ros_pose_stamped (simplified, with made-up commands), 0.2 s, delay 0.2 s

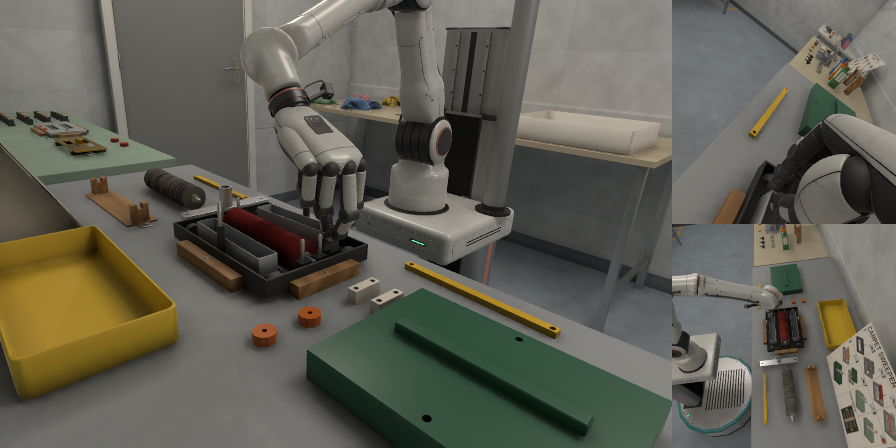R 543 186 878, -1 1 -100, 1 100 1, 0, tips 20 58 176, 33 76 178, 7 76 177, -15 61 79, -31 60 72. Camera 1016 686 1145, -65 -67 -35, -73 68 4
pose: {position: {x: 0.5427, y: 0.1861, z: 0.8775}, orientation: {x: -0.006, y: -1.000, z: -0.007, w: 0.004}}
gripper: {position: 0.0000}
thumb: {thumb_x: 0.0204, thumb_y: 0.0583, thumb_z: 0.1764}
index: {index_x: 0.0328, index_y: 0.0759, index_z: 0.1778}
middle: {middle_x: 0.0073, middle_y: 0.0764, middle_z: 0.1772}
ring: {ring_x: -0.0147, ring_y: 0.0606, ring_z: 0.0791}
little: {little_x: -0.0312, little_y: 0.0598, little_z: 0.0719}

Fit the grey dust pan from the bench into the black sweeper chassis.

pose: {position: {x: 0.5424, y: 0.1874, z: 0.8699}, orientation: {x: -0.001, y: -1.000, z: 0.010, w: 0.003}}
thumb: {thumb_x: 0.0264, thumb_y: 0.0941, thumb_z: 0.1599}
index: {index_x: 0.0290, index_y: 0.0574, index_z: 0.1697}
middle: {middle_x: 0.0076, middle_y: 0.0603, middle_z: 0.1685}
ring: {ring_x: -0.0147, ring_y: 0.0608, ring_z: 0.0790}
little: {little_x: -0.0305, little_y: 0.0597, little_z: 0.0719}
